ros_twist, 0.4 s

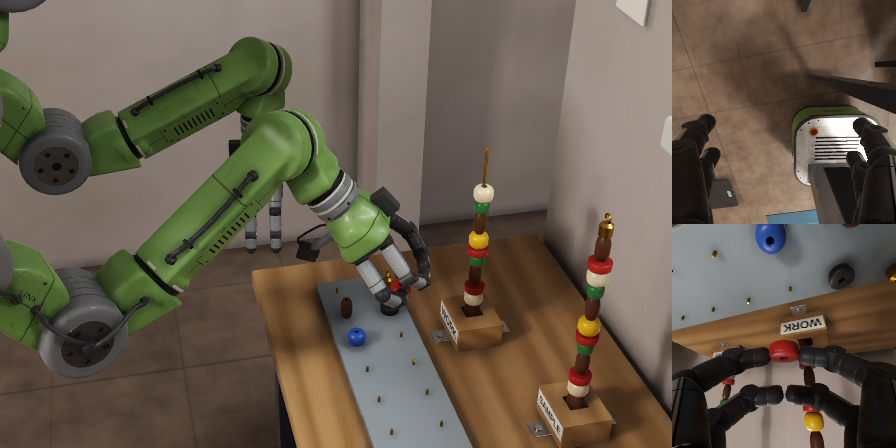R 570 -53 103, 65 -9 -76, 14 99 0, 20, tips 18 -18 130, 18 19 130, -18 9 126, -18 -9 126. L 383 271 4, 0 0 -100, -5 -100 0, 126, tips 18 74 147, 18 -74 147, -18 -74 147, -18 74 147. Base. Camera 384 -1051 843, 7 84 -54, 100 -8 0

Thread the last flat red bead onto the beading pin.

right_twist: {linear: {x: 0.053, y: 0.040, z: 0.222}, angular: {x: 0.00, y: -0.01, z: -0.23}}
right_gripper: {position: 0.005}
right_thumb: {thumb_x: 0.000, thumb_y: -0.007, thumb_z: 0.005}
right_index: {index_x: 0.000, index_y: 0.012, index_z: 0.007}
right_middle: {middle_x: 0.000, middle_y: 0.013, middle_z: 0.007}
right_ring: {ring_x: 0.000, ring_y: -0.013, ring_z: 0.007}
left_twist: {linear: {x: 0.000, y: 0.000, z: 0.000}, angular: {x: 0.00, y: 0.00, z: 0.00}}
left_gripper: {position: 0.126}
left_thumb: {thumb_x: 0.000, thumb_y: 0.000, thumb_z: 0.000}
left_index: {index_x: 0.000, index_y: 0.000, index_z: 0.000}
left_middle: {middle_x: 0.000, middle_y: 0.000, middle_z: 0.000}
left_ring: {ring_x: 0.000, ring_y: 0.000, ring_z: 0.000}
cmd_vel: {linear: {x: 0.000, y: 0.000}, angular: {z: 0.000}}
